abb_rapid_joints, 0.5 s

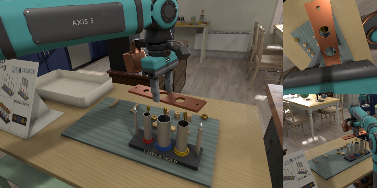R joints 35 4 86 -4 88 -104, 575 -385 236, -1 -8 -100, -93 36 -2, 55. Camera 120 -495 489, 82 32 -48, 34 -94 -5
MoveAbsJ [35.4,3.6,85.7,-3.9,88.3,-104.1], vmax, fine, tool0;
g_MoveTo 54.5;

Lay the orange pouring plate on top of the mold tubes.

MoveAbsJ [36.8,3.7,88.0,-4.5,85.7,-118.6], vmax, fine, tool0;
g_MoveTo 44.2;
